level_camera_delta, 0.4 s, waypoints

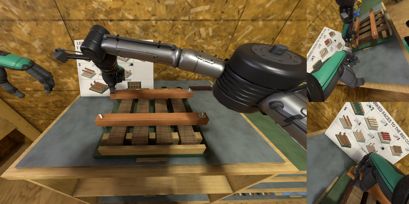R -171 240 382, 0 100 0, -19 0 98, 8, tips 17 30 106, 18 62 107, 7 45 64, -10 42 57, -22 41 52. L -390 183 283, 0 100 0, -90 0 -44, 55, tips 15 -12 124, 21 -82 126, 4 -81 125, -13 -82 122, -28 -84 109. Base. Head 0 26. Camera 741, 0 63 78, 100 0 0

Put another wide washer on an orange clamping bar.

R501500498500500500496t501502499i500496498m500500500r500499500l500500500 L500500500500500500499t500500500i500500500m500499500r500500500l500500500 B500500500
